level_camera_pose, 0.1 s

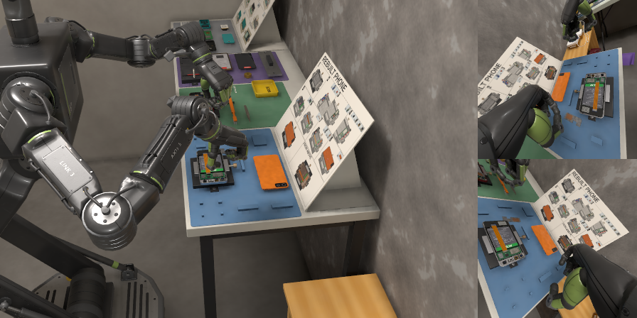R -34 725 1041, 0 100 0, 79 0 62, 25, tips 17 19 107, 17 74 108, 6 43 74, -10 41 66, -22 40 59. L -73 720 1323, 0 100 -1, -76 1 64, 0, tips 17 -40 106, 19 -51 108, 7 -44 68, -10 -41 61, -22 -40 55. Base. Camera 868, 0 56 83, 100 1 0
R491681510500600500579500562025t500500500i500500500m500500500r500500500l500500500 L482680581500600499424501564000t500500500i500500500m500500500r500500500l500500500 B500500500

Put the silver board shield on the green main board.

Rl500500499 L481680588500600500415500552000t500498499i500502499l500500501
